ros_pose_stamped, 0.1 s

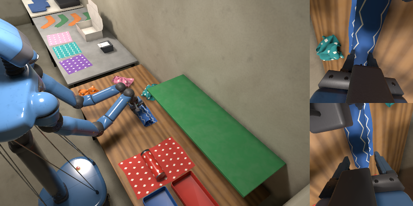R 658 -36 119, 36 0 -93, 93 -1 36, 77. L 668 97 82, 42 0 -91, -91 1 -42, 39. Base. Camera 139 -1033 1348, 38 58 -72, 85 -53 2
right_pose: {position: {x: 0.6580, y: -0.0364, z: 0.1192}, orientation: {x: 0.699, y: 0.691, z: 0.129, w: 0.130}}
right_gripper: {position: 0.0765}
left_pose: {position: {x: 0.6676, y: 0.0966, z: 0.0817}, orientation: {x: -0.689, y: 0.693, z: -0.150, w: 0.152}}
left_gripper: {position: 0.0390}
base: {forward: 0.0000, left: 0.0000, turn_left: 0.000}

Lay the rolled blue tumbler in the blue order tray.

right_pose: {position: {x: 0.6620, y: -0.0354, z: 0.1207}, orientation: {x: 0.697, y: 0.690, z: 0.138, w: 0.139}}
right_gripper: {position: 0.0805}
left_pose: {position: {x: 0.6819, y: 0.0966, z: 0.0873}, orientation: {x: -0.689, y: 0.693, z: -0.151, w: 0.153}}
base: {forward: 0.0001, left: 0.0000, turn_left: 0.000}
